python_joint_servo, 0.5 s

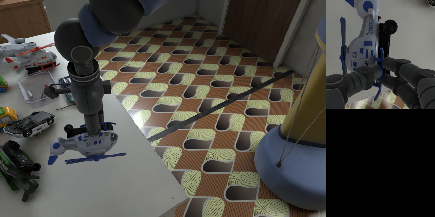R joints -44 144 -38 73 -6 50 -81, 625 -987 913, -10 -13 -99, -89 -43 15, 0, tips 0 -9 176, 15 11 178, -15 10 178. Torso joints 562. Camera 981 -727 1378, -69 -14 -71, -22 98 2
arm.servo_j([-0.772, 2.510, -0.665, 1.266, -0.109, 0.877, -1.421])
arm.gripper.move(0.000)
arm.move_thumb(0.000, -0.009, 0.176)
arm.move_index(0.015, 0.011, 0.178)
arm.move_middle(-0.015, 0.010, 0.178)
torso.move(0.562)

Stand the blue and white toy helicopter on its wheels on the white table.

arm.servo_j([-0.711, 2.562, -0.599, 1.432, -0.257, 0.635, -1.922])
arm.move_thumb(0.000, 0.008, 0.167)
arm.move_index(0.015, -0.003, 0.172)
arm.move_middle(-0.015, -0.004, 0.172)
torso.move(0.563)
